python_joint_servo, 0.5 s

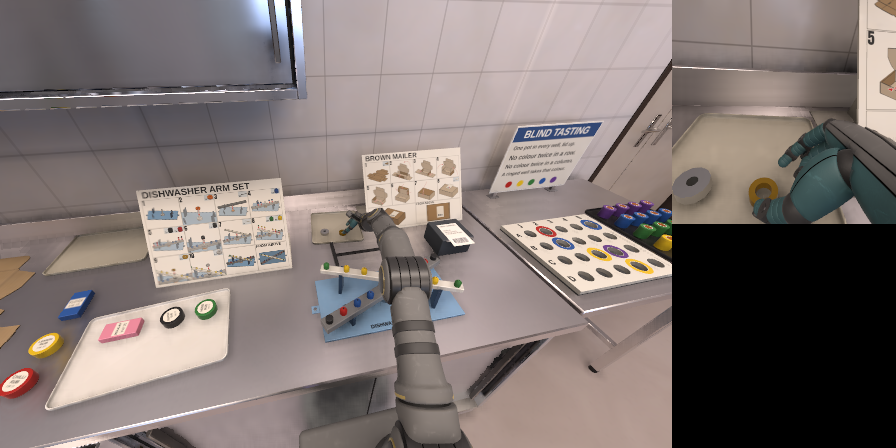R joints 11 61 -2 51 49 27 -6, 748 -47 33, 30 56 -77, 88 -47 0, 24, tips 13 14 105, 13 65 105, 5 37 63. Torso joints 518. Base. Camera 25 141 620, 78 -16 -61, -20 -98 0
arm.servo_j([0.193, 1.062, -0.031, 0.885, 0.852, 0.472, -0.103])
arm.gripper.move(0.024)
arm.move_thumb(0.013, 0.014, 0.105)
arm.move_index(0.013, 0.065, 0.105)
arm.move_middle(0.005, 0.037, 0.063)
torso.move(0.518)
base.move(0.000, 0.000, 0.000)

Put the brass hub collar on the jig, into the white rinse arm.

arm.servo_j([0.180, 1.119, -0.017, 0.853, 0.857, 0.438, -0.111])
arm.gripper.move(0.019)
arm.move_thumb(0.013, 0.019, 0.104)
arm.move_index(0.013, 0.061, 0.105)
